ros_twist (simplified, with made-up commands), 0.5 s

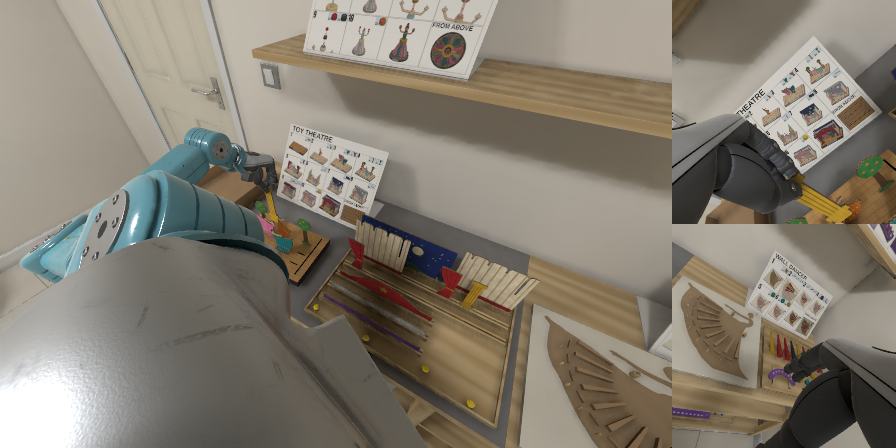R 395 -340 1074, 0 0 -100, 100 0 0, 96, tips 15 -12 123, 21 106 124, 4 106 125. L 208 684 1026, 8 6 -100, -84 -54 -10, 0, tips 15 -40 124, 22 -53 125, 4 -54 125. Base. Head 60 45. Camera 74 70 1487, 35 61 -71, 87 -50 0

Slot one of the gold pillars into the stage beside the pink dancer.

right_twist: {linear: {x: 0.000, y: 0.000, z: 0.000}, angular: {x: 0.00, y: 0.00, z: 0.00}}
right_gripper: {position: 0.096}
right_thumb: {thumb_x: 0.000, thumb_y: 0.000, thumb_z: 0.000}
right_index: {index_x: 0.000, index_y: 0.000, index_z: 0.000}
right_middle: {middle_x: 0.000, middle_y: 0.000, middle_z: 0.000}
left_twist: {linear: {x: -0.106, y: 0.137, z: -0.122}, angular: {x: 0.02, y: 0.01, z: 0.04}}
left_gripper: {position: 0.000}
left_thumb: {thumb_x: 0.000, thumb_y: 0.000, thumb_z: 0.000}
left_index: {index_x: 0.000, index_y: 0.000, index_z: 0.000}
left_middle: {middle_x: 0.000, middle_y: 0.000, middle_z: 0.000}
cmd_vel: {linear: {x: 0.000, y: 0.000}, angular: {z: 0.000}}
head: {pan: 0.00, tilt: 0.00}
